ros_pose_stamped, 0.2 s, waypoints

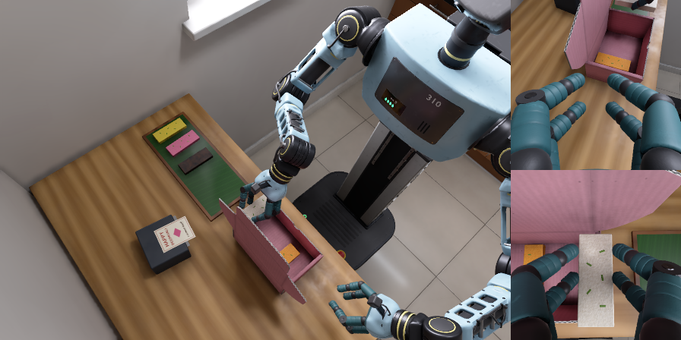R 514 -102 138, 57 -1 -82, 0 -100 1, 35, tips 19 -26 131, 19 25 131, -19 27 131, -19 -27 131. L 514 216 196, 24 -73 -64, -95 -31 0, 23, tips 19 20 131, 19 -19 131, -19 -19 131, -19 20 131. Base. Camera 776 160 1079, -32 -33 -89, -77 64 4
right_pose: {position: {x: 0.5135, y: -0.1016, z: 0.1380}, orientation: {x: 0.953, y: -0.001, z: 0.301, w: 0.005}}
right_gripper: {position: 0.0345}
right_thumb: {thumb_x: 0.0186, thumb_y: -0.0256, thumb_z: 0.1308}
right_index: {index_x: 0.0186, index_y: 0.0252, index_z: 0.1308}
right_middle: {middle_x: -0.0186, middle_y: 0.0266, middle_z: 0.1313}
right_ring: {ring_x: -0.0186, ring_y: -0.0275, ring_z: 0.1313}
left_pose: {position: {x: 0.5135, y: 0.2164, z: 0.1955}, orientation: {x: 0.735, y: -0.531, z: 0.341, w: 0.248}}
left_gripper: {position: 0.0230}
left_thumb: {thumb_x: 0.0186, thumb_y: 0.0197, thumb_z: 0.1312}
left_index: {index_x: 0.0186, index_y: -0.0195, index_z: 0.1314}
left_middle: {middle_x: -0.0186, middle_y: -0.0195, middle_z: 0.1314}
left_ring: {ring_x: -0.0186, ring_y: 0.0196, ring_z: 0.1314}
base: {forward: 0.0000, left: 0.0000, turn_left: 0.000}

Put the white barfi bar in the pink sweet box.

right_pose: {position: {x: 0.5202, y: -0.0417, z: 0.1154}, orientation: {x: 0.953, y: 0.000, z: 0.304, w: 0.003}}
right_gripper: {position: 0.0343}
right_thumb: {thumb_x: 0.0186, thumb_y: -0.0255, thumb_z: 0.1305}
right_index: {index_x: 0.0186, index_y: 0.0255, index_z: 0.1309}
right_middle: {middle_x: -0.0186, middle_y: 0.0195, middle_z: 0.1296}
right_ring: {ring_x: -0.0186, ring_y: -0.0185, ring_z: 0.1293}
left_pose: {position: {x: 0.5134, y: 0.2168, z: 0.1955}, orientation: {x: 0.734, y: -0.531, z: 0.341, w: 0.248}}
left_gripper: {position: 0.0233}
left_thumb: {thumb_x: 0.0186, thumb_y: 0.0192, thumb_z: 0.1313}
left_index: {index_x: 0.0186, index_y: -0.0198, index_z: 0.1314}
left_middle: {middle_x: -0.0186, middle_y: -0.0198, middle_z: 0.1314}
left_ring: {ring_x: -0.0186, ring_y: 0.0199, ring_z: 0.1315}
base: {forward: 0.0000, left: 0.0001, turn_left: 0.000}
